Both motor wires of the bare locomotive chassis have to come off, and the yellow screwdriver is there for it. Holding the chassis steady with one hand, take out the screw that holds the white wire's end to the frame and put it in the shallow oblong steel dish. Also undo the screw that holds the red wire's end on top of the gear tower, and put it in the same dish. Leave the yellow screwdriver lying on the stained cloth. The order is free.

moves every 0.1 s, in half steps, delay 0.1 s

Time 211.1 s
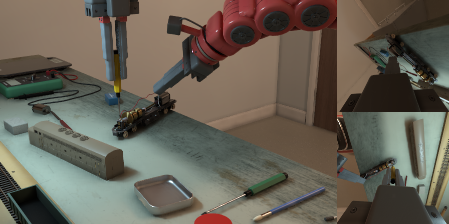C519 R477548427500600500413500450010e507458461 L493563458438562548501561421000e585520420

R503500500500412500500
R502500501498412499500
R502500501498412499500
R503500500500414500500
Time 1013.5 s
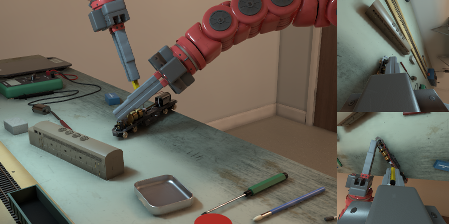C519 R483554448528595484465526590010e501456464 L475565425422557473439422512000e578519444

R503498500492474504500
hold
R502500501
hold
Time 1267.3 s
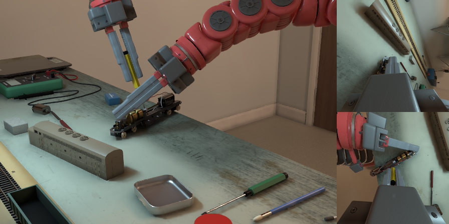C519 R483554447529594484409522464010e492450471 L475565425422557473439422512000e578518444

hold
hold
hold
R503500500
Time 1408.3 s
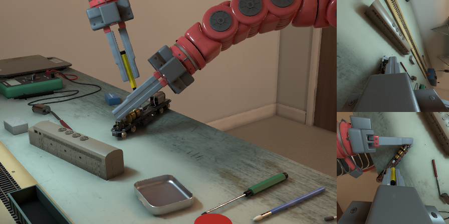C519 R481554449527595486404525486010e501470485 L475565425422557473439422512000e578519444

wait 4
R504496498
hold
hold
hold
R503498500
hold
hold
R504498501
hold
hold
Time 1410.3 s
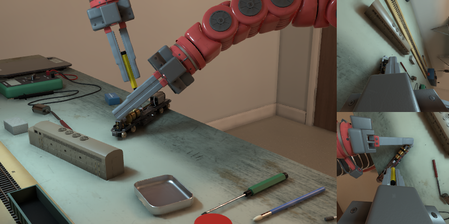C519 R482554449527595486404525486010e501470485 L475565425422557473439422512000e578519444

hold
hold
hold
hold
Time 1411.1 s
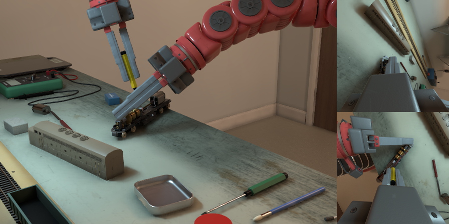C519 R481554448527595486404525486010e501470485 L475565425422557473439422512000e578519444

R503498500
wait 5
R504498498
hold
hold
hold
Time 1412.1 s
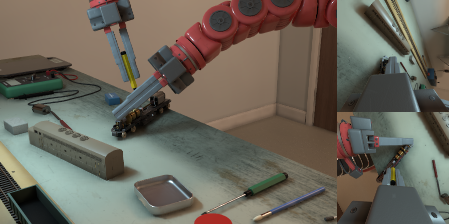C519 R482554448527595486404525486010e501470485 L475565425422557473439422512000e578519444

hold
R503498500
hold
hold
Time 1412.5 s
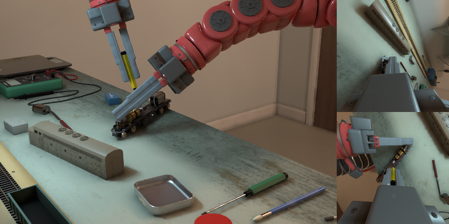C519 R482554448527595486404525486010e501470485 L475565425422557473439422512000e578519444

hold
hold
hold
hold
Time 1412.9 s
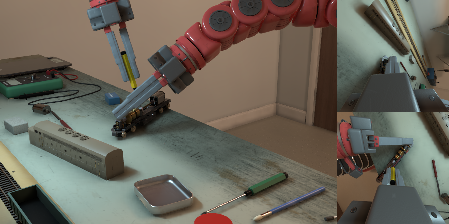C519 R482554448527595486404525486010e501470485 L475565425422557473439422512000e578519444

R503500500496486502500
R504500501492476504500
R504500501492476504500
hold
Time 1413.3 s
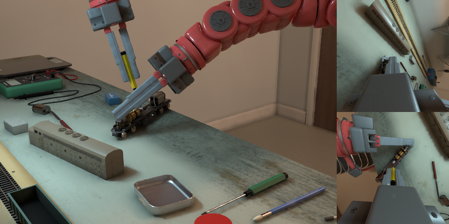C519 R481554448527595485405523478010e501470485 L475565425422557473439422512000e578519444

hold
hold
hold
R504498498499486502500
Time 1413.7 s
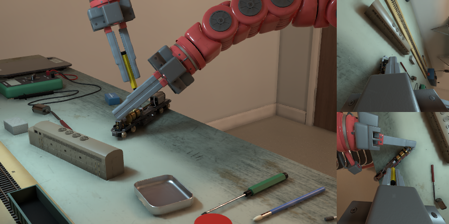C519 R481554448527595485406522474010e501470485 L475565425422557473439422512000e578519444

R504498498495476503500
R504498498495476503500
hold
hold
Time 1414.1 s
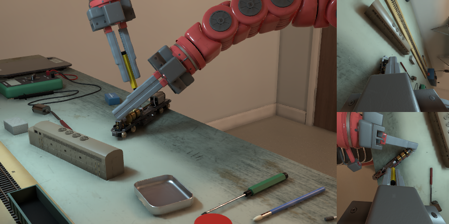C519 R482554448527595486409521465010e501470485 L475565425422557473439422512000e578519444

hold
hold
R504500501496488502500
R503500500493476502500
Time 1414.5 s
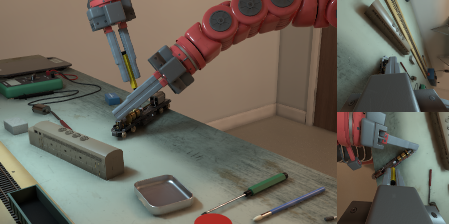C519 R482554448527595486410520462010e501470485 L475565425422557473439422512000e578519444

R503500500493478502500
R503500500496486502500
hold
hold
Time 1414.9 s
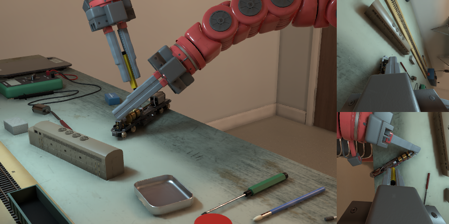C519 R481554448527595485414517452010e501470485 L475565425422557473439422512000e578519444

hold
hold
hold
R503500500496486502500
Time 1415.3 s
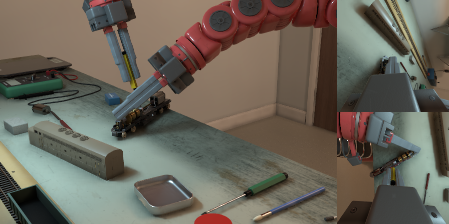C519 R481554448527595485414517452010e501470485 L475565425422557473439422512000e578519444

R504498498495476503500
R504498498495476503500
hold
hold
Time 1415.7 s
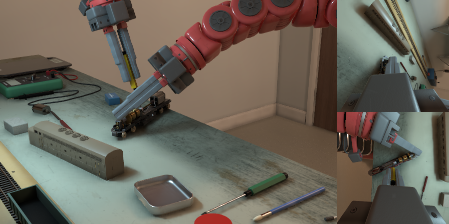C519 R482554448527595486419514443010e501470484 L475565425422557473439422512000e578519444

hold
hold
R503500500496488502500
R503500500493476502500
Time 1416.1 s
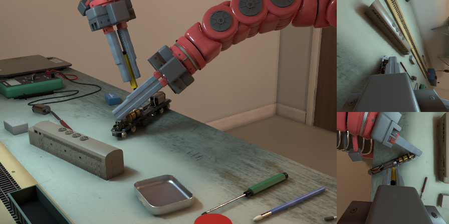C519 R482554448527595486420514441010e501470484 L475565425422557473439422512000e578519444

R503500500493476502500
hold
hold
hold
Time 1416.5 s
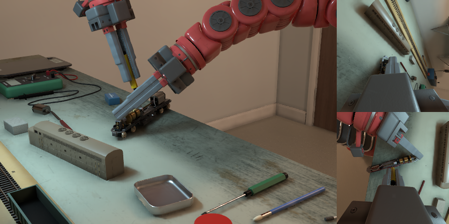C519 R482554448528595486427511432010e501470484 L475565425422557473439422512000e578519444

hold
R503500500496488502500
R503500500492476504500
hold
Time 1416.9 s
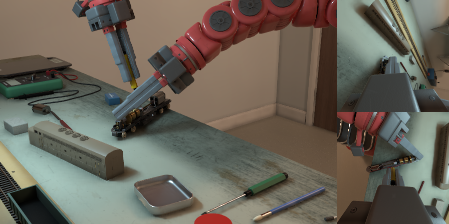C519 R482554448528595486430510430010e501470484 L475565425422557473439422512000e578519444

R503500500496486502500
hold
hold
hold
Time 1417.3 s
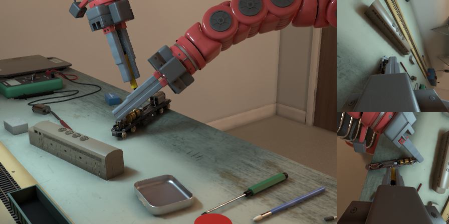C519 R482554448528595486436508424010e501470484 L475565425422557473439422512000e578519444

R503500500496486502500
R504498498493476505500
R504498498493478505500
hold
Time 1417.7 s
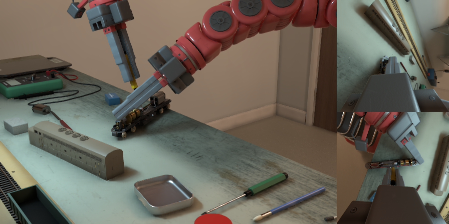C519 R482554448528595486442505419010e501470484 L475565425422557473439422512000e578519444

R503500500497494500500
hold
hold
hold
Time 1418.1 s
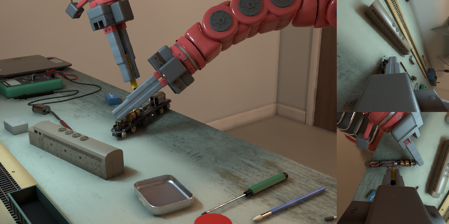C519 R482554448528595486445504417010e501470484 L475565425422557473439422512000e578519444

hold
hold
R501498498
R501496498
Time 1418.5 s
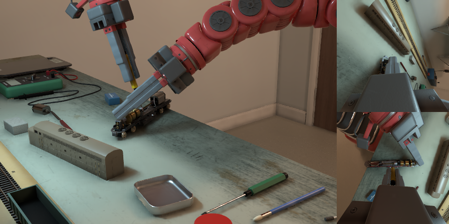C519 R482554448528595486445504416010e501470484 L475565425422557473439422512000e578519444

R498492499
R497490500
hold
R499494502
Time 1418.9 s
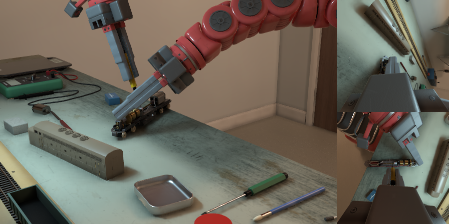C519 R481554448528595486445504417010e500470484 L475565425422557473439422512000e578519444

hold
hold
hold
R503496500512542494500
R503496500524584489500
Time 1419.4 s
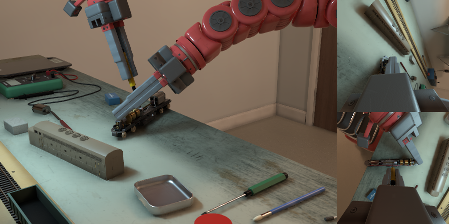C519 R481553449528595486445504417010e500470484 L475565425422557473439422512000e578519444

R503498500534616483500
R503498500538626481500
R503498500539630480500
R503498500539632480500
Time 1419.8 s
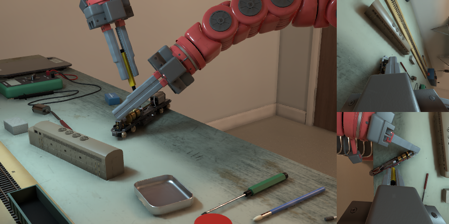C519 R481553449528595486412519458010e500470484 L475565425422557473439422512000e578519444

R503498500539632480500
R503498500539632480500e507518495
R503496500540632481500
R503498500540632481500e503512492
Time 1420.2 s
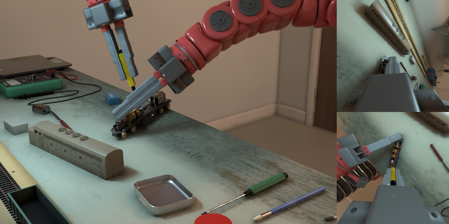C519 R481553449528595486411531533010e501471484 L475565425422557473439422512000e578519444

R501498498538628481500e497498498
R503498500536626483500
R503498500536624483500
R503496500536624483500
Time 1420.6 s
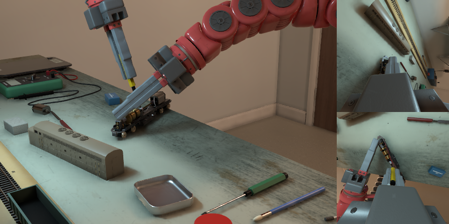C519 R481553449528595486460525588010e501472484 L475565425422557473439422512000e578519444

R503498500535624482500e496496502
R503498500535622482500
R504498501536624483500
R503496500536626483500
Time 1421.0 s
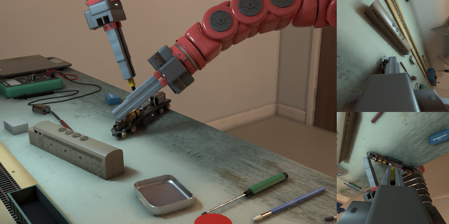C519 R481553449528595486529506596010e501472484 L475565425422557473439422512000e578519444

R503496500532608485500
R504498501520570490500
R504498501509534495500
hold
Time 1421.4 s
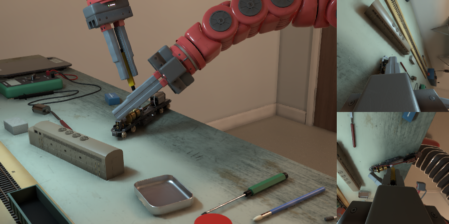C519 R480553449528595486578487561010e502474483 L475565425422557473439422512000e578519444

hold
hold
R503498500e492492501
R503498500502500501500e489482501
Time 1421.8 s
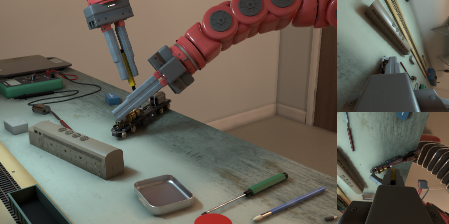C519 R481553449528595486581485557010e503475483 L475565425422557473439422512000e578519444

Re486478502
R503498500502500501500
R501498498502500501500
hold
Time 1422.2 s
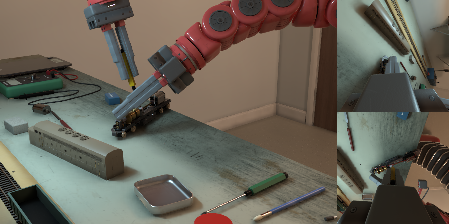C519 R481553449527595486581485557010e501471484 L475565425422557473439422512000e578519444

R504496501502500501500
hold
hold
hold
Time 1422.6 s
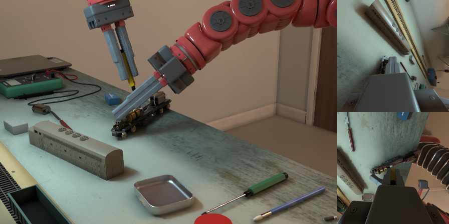C519 R481553449527595487581485557010e501471484 L475565425422557473439422512000e578519444

hold
R502498497500494500500
R505498497499490502500
R507500498498488503500
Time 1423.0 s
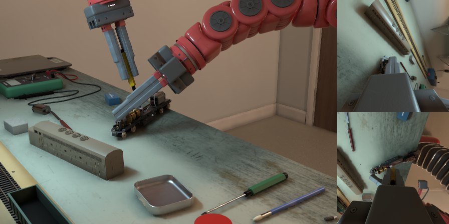C519 R481553449527595487580485558010e501471484 L475565425422557473439422512000e578519444

R506500499496486502500
R504500501496488502500
R504500498496488502500
R503500500496490502500
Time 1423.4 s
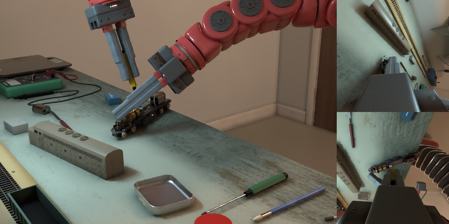C519 R481554448527596488576487564010e501471483 L475565425422557473439422512000e578519444

R504498498499492502500
R503498500499494502500
hold
hold
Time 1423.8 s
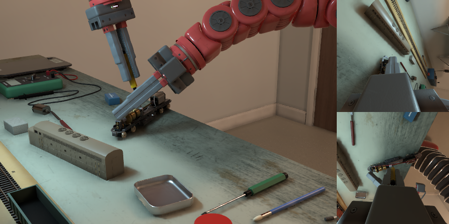C519 R481554448527596488573488568010e501471483 L475565425422557473439422512000e578519444

hold
hold
R502496497
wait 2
R503498500
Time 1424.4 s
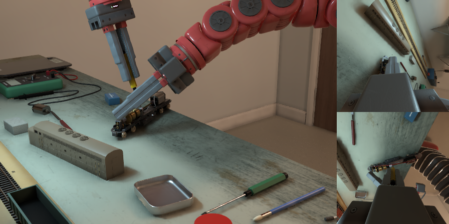C519 R481554448527596488573489568010e501471483 L475565425422557473439422512000e578519444

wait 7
R503498500
hold
hold
hold
hold
hold
R504498501
hold
hold
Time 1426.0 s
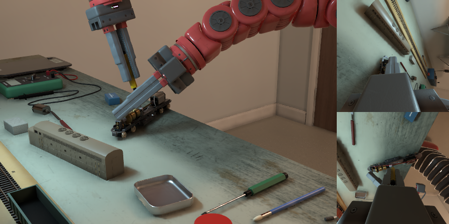C519 R481554448527596488573489568010e502471483 L475565425422557473439422512000e578519444

hold
hold
hold
hold
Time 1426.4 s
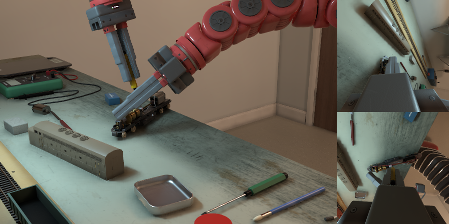C519 R482554448527596488573489568010e502471484 L475565425422557473439422512000e578519444

hold
hold
R501496498
hold
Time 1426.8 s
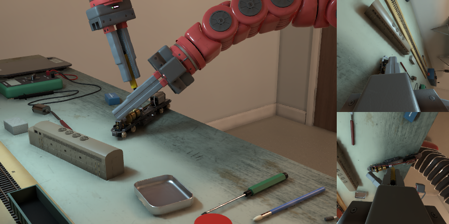C519 R482554448527596488573489568010e502471484 L475565425422557473439422512000e578519444

hold
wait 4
R506498499
hold
hold
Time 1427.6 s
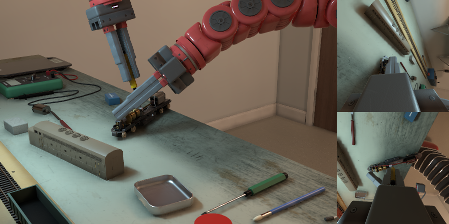C519 R482554448527596488573489568010e502471483 L475565425422557473439422512000e578519444

hold
hold
hold
hold
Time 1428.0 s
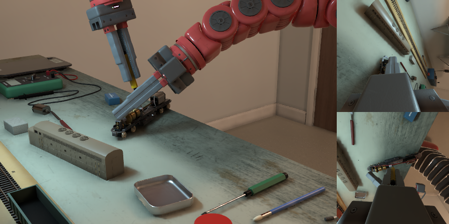C519 R482554448526596488573489568010e502470484 L475565425422557473439422512000e578519444

hold
hold
hold
R502498501501510498500
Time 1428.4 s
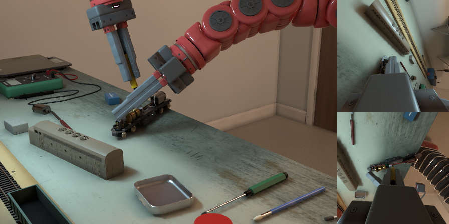C519 R482554448526596488573489568010e502470483 L475565425422557473439422512000e578519444

R501498498505518497500
hold
R501498498504510498500
hold
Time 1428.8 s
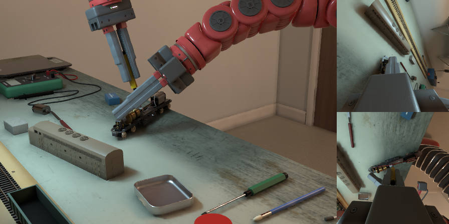C519 R481554448527596488577486562010e502471483 L475565425422557473439422512000e578519444

R503498502500502500500
hold
hold
hold
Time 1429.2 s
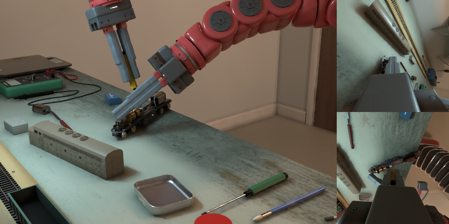C519 R481554448527596488578486561010e502471483 L475565425422557473439422512000e578519444

hold
hold
hold
hold
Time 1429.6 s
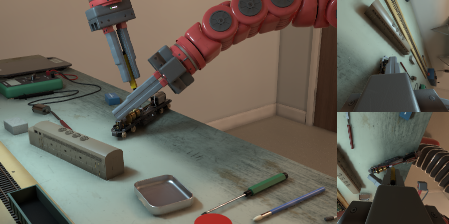C519 R481554448527595487578486561010e502471483 L475565425422557473439422512000e578519444

hold
hold
hold
hold
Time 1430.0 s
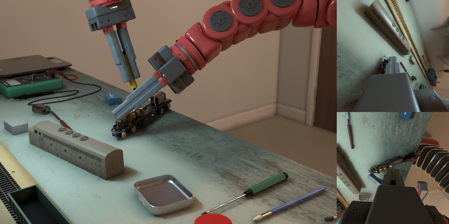C519 R481554448527595487578486561010e502471483 L475565425422557473439422512000e578519444

hold
hold
hold
hold
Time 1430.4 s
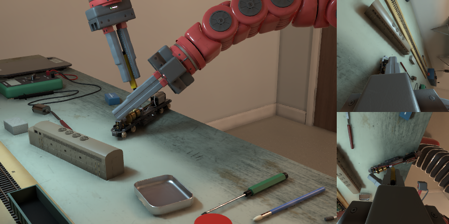C519 R481554448527595487578486561010e502471483 L475565425422557473439422512000e578519444

hold
R504498498
R504500498
hold
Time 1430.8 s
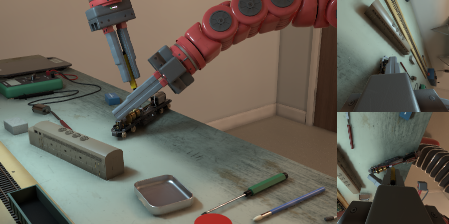C519 R481554448527596488578486561010e502471483 L475565425422557473439422512000e578519444

hold
hold
hold
hold
